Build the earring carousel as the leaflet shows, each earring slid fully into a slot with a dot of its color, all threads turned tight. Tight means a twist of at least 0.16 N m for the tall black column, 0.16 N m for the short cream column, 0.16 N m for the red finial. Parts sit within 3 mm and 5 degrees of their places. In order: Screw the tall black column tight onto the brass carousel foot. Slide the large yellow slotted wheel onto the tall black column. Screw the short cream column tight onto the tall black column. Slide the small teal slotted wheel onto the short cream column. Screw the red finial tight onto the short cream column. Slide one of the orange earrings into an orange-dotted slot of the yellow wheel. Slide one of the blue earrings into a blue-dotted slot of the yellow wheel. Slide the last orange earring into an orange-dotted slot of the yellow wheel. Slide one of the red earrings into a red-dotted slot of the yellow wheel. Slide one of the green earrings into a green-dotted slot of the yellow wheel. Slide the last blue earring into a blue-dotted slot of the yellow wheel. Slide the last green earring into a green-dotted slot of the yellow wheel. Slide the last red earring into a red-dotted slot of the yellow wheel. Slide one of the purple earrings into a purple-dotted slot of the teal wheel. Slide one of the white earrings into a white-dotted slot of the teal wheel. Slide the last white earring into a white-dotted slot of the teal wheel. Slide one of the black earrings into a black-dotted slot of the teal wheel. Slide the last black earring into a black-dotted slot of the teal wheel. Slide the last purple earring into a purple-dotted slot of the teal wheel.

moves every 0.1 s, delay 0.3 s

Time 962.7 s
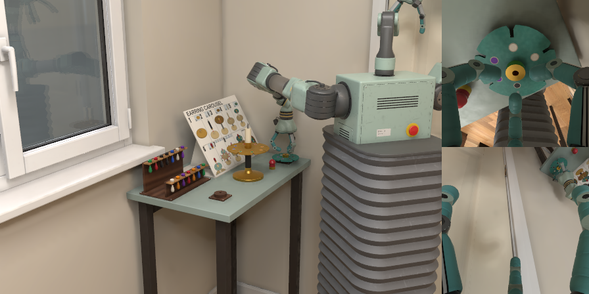C516 R663531745489591541416470545142t500418647i571541647m429541647e731510718 L570673815500600500553500585039t500527633i524486633m476486633e539580761

hold
L500505499
L500511499
L500517499
L500518499
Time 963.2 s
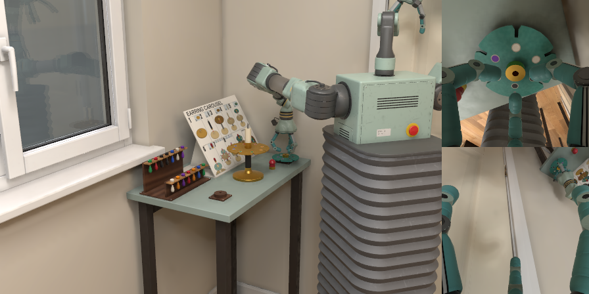C516 R663531745489591541416470545142t500418647i571541647m429541647e731510718 L570673815500600500549500587039t500527633i524486633m476486633e539580761

L500513499
hold
hold
hold
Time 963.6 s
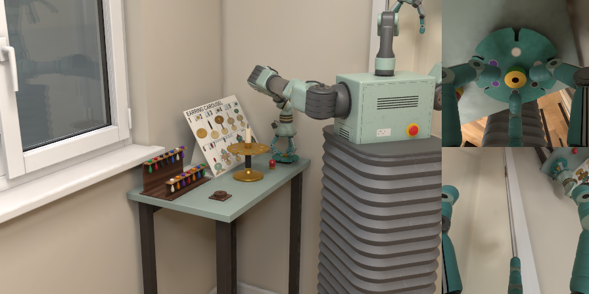C516 R663531745489591541416470545142t500418647i571541647m429541647e731510718 L570678815500600499549500587039t500527633i524486633m476486633e539585762

hold
L500499498t500491500i493504500m507504500
Lt500488500i489506500m510506500
Lt500488500m510506500
Lt500499498i496502497m504502497
